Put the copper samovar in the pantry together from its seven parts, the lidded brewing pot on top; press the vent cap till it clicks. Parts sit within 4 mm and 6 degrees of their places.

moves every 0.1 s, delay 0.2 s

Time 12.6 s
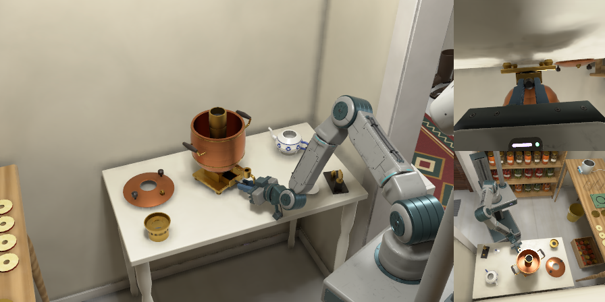C539 R509825617429526566432501426018e588733589

R498497502507499508500
R497498503
R496499504
R495500504
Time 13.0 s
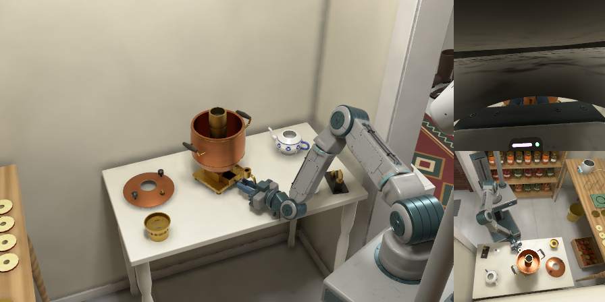C539 R508824618426510567433502426018e588740590

R496500503
R496500503
R495499504
R495500504
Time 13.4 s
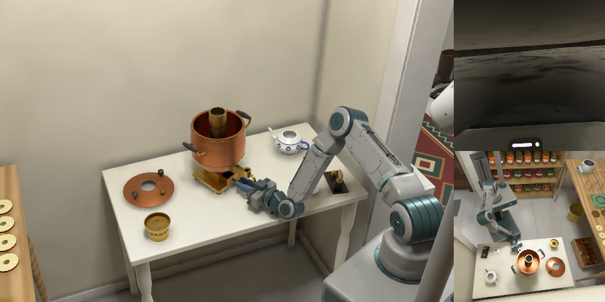C539 R506824620427509567433502426018e587740590

R496500503
R496500503e495499498
R496499503
R496499503
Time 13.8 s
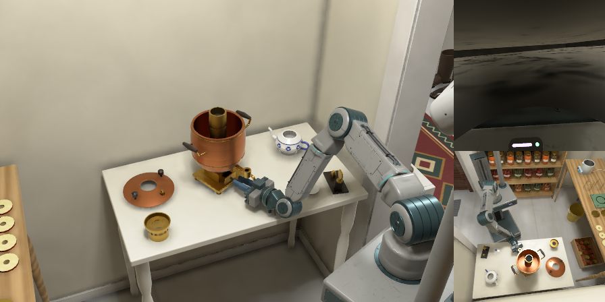C539 R505825622426509567433502426018e586741589

R496500503
R496500503
R495500503
R495500504
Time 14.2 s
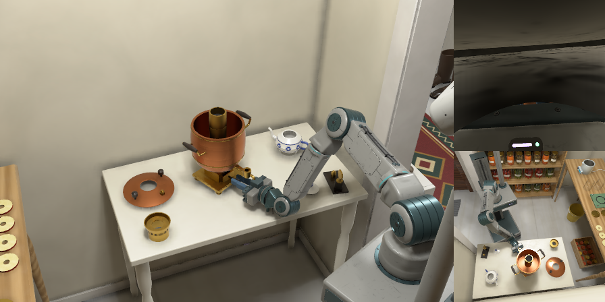C539 R503824623427509567433502426018e585741589

R496500503
R496499503
R495499504
R500500500
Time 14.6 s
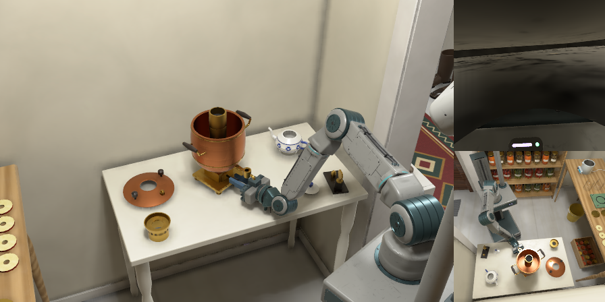C539 R501825624427509567433502426018e585741589

hold
hold
hold
hold
